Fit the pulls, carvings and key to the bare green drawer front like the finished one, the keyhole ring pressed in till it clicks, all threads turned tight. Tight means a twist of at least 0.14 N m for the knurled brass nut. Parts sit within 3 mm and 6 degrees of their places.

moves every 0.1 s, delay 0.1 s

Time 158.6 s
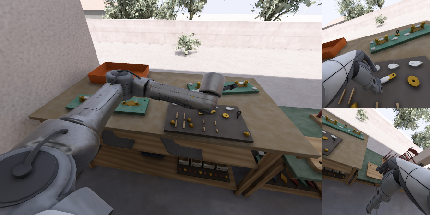C539 R652555270500600500549500587103t509490633i525612635m507613635r489613631e609485166 L557601381529596505518500402012t516469622i518429624m507453580r489456572e458558360 E529539

L508509501
L508518501
L505524500
L502521500e504511498
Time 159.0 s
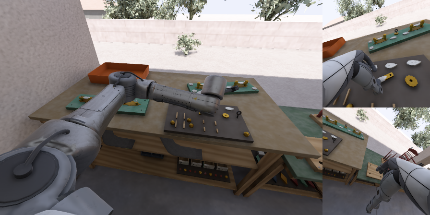C539 R652555270500600500549500587103t509490633i525612635m507613635r489613631e609485166 L560607381528596505518500402013t516470622i518428624m507453580r489456572e461563359 E529539

L500514500e502505499
L499507500
L498503499500499500500
hold
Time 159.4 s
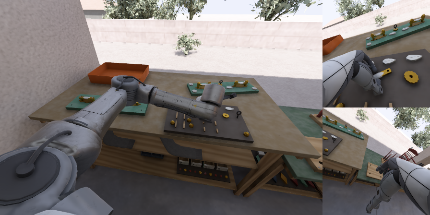C539 R652555270500600500549500587103t509490633i525612635m507613635r489613631e609485166 L561613381528596505518500402013t516470622i518428624m507453580r489456572e462564359 E529539

hold
hold
Lt501496500i500503500
Lt501495500i500505500
Lt501495500i500505500
